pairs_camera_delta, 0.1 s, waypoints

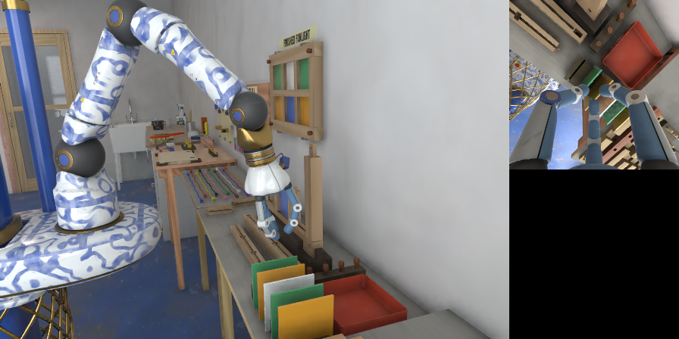R 50 124 727, 25 93 27, 48 13 -87, 19, tips 0 -18 147, 15 9 146, -15 9 146. Base. Camera 1263, -4 -97 -22

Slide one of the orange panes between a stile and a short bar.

position x=-6 y=+55 z=-33 rotation rx=+2.7 ry=+11.1 rz=+1.5 grip=-1 index index_x=+0 index_y=+0 index_z=+0 middle middle_x=+1 middle_y=+0 middle_z=+0 | base forward=+0 left=+0 turn_left=+0.0
